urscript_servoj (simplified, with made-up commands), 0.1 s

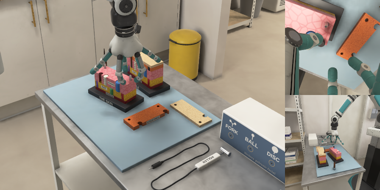R joints 38 34 109 4 34 92, 475 -307 150, 6 0 -100, -67 -74 -4, 58, tips 0 -37 147, 113 -36 129, 21 30 146, -21 30 146, -109 -35 132. Torso joints 821. Base. Camera -431 -963 793, 70 46 -54, 55 -84 0
servoj([0.6549, 0.5858, 1.9075, 0.0615, 0.6013, 1.6076])
rq_move(162)
set_thumb([0.000, -0.037, 0.147])
set_index([0.113, -0.036, 0.129])
set_middle([0.021, 0.030, 0.146])
set_ring([-0.021, 0.030, 0.146])
set_little([-0.109, -0.035, 0.132])
set_torso([0.821])
set_base([0.000, 0.000, 0.0000])

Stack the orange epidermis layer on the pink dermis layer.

servoj([0.6943, 0.5935, 1.8496, 0.0413, 0.6693, 1.4551])
rq_move(129)
set_thumb([0.000, -0.048, 0.147])
set_middle([0.028, 0.039, 0.146])
set_ring([-0.028, 0.039, 0.146])
set_little([-0.113, -0.036, 0.129])
set_base([0.000, 0.000, 0.0001])
